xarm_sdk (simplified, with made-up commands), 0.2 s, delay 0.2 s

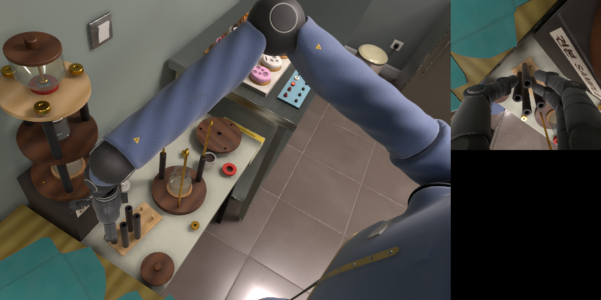R 700 285 892, 4 -3 -100, 82 -57 5, 29, tips 0 -26 177, 15 25 178, -15 25 178. Camera 298 517 1816, 29 -56 -77, -75 -64 18
arm.set_servo_cartesian([699.9, 284.6, 891.6, 177.1, 0.0, 55.0])
arm.set_gripper_position(160)
arm.move_thumb(0.0, -26.4, 176.6)
arm.move_index(15.2, 24.7, 178.3)
arm.move_middle(-15.2, 24.9, 178.5)

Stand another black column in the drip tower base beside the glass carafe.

arm.set_servo_cartesian([700.0, 284.6, 891.3, 177.1, 0.0, 55.0])
arm.set_gripper_position(80)
arm.move_thumb(0.0, -19.1, 176.6)
arm.move_index(15.2, 16.3, 178.4)
arm.move_middle(-15.2, 16.4, 178.5)
